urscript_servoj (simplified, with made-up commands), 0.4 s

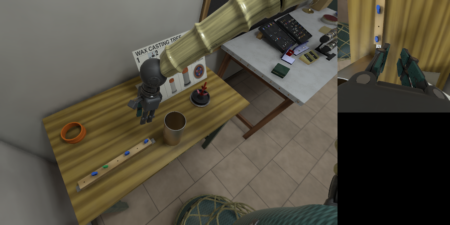R joints 137 19 35 110 138 39 156, 697 -27 149, 7 21 -98, 96 -29 0, 30. Torso joints 588. Base. Camera 414 147 707, 35 -40 -85, -69 -72 6
servoj([2.3972, 0.3241, 0.6078, 1.9268, 2.4009, 0.6728, 2.7144])
rq_move(186)
set_torso([0.588])
set_base([0.000, 0.000, 0.0000])

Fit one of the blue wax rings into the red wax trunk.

servoj([2.3234, 0.2614, 0.7018, 1.9484, 2.3943, 0.5174, 2.7247])
